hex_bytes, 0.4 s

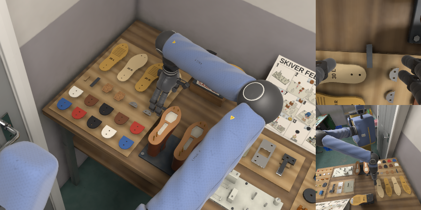R 136 1314 989, 0 100 0, -55 -1 -83, 118, tips 0 -71 176, 15 70 178, -15 69 178. Base. Camera 1384, 6 81 59, 100 -8 0

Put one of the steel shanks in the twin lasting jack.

81380C8538177FD79467780086B800800735803800738806800800800
